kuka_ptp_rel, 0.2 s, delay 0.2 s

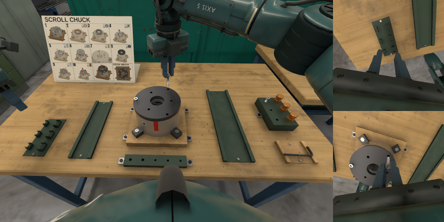R joints 100 3 -91 58 -81 96 -154, 539 9 1055, -1 -1 -100, 49 -87 0, 12. L joints 81 79 -69 101 -90 101 -8, 409 443 1027, 1 0 -100, -49 -87 -1, 29. Torso joints 403. Base. Head 2 47. Camera 109 2 1331, 68 2 -73, 3 -100 0

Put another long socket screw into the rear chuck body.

R: PTP_REL {A1 -0.08, A2 -0.01, A3 -0.05, A4 0.05, A5 -0.03, A6 -0.10, A7 0.05}
R: GRIP(0.0)
